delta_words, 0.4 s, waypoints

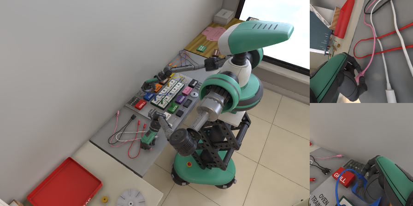R -56 1058 1037, -26 71 -65, -95 -7 30, 2, tips 18 35 106, 18 58 107, 6 45 63, -10 43 56, -22 42 51. L -30 1115 616, 19 92 -33, 87 0 49, 2, tips 18 -35 106, 18 -58 107, 6 -45 63, -10 -43 56, -22 -42 51. Base. Camera 1942, 0 75 67, 100 0 0

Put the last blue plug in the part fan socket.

R right 3 down 13 away 3 tipaway 0 close 2t502511494i502491495m500499500r500499500l500500500 L right 0 close 2t501490494i502508496m500500500r500500500l501501501 B500500500
